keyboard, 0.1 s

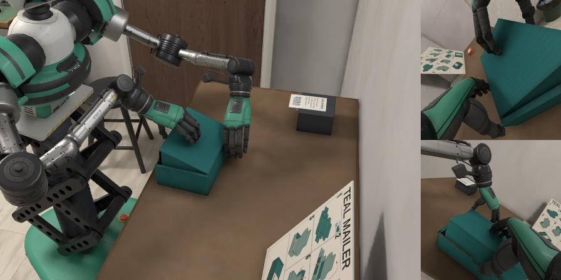R -100 758 970, 20 97 12, 97 -18 -18, 77, tips 15 1 124, 21 91 125, 4 94 125, -13 91 121, -27 93 107. L 57 812 992, 13 99 -3, 29 0 96, 85, tips 15 4 124, 21 -97 125, 4 -97 125, -13 -97 122, -27 -94 107. Base. Camera 861, -1 63 78, 100 2 0

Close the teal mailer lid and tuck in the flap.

R> a3 f4 w1 k2 e1 j1 x2
